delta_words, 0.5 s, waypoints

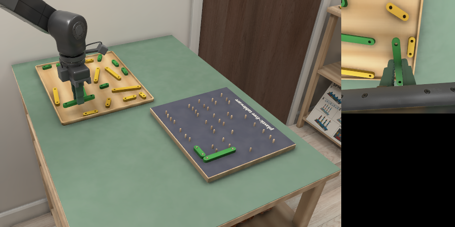R -254 599 882, 0 100 0, 57 0 -82, 13. Base. Camera 654, 2 59 81, 100 -3 0

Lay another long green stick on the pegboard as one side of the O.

R right 182 up 15 near 25 cw 4 close 13 B500500500
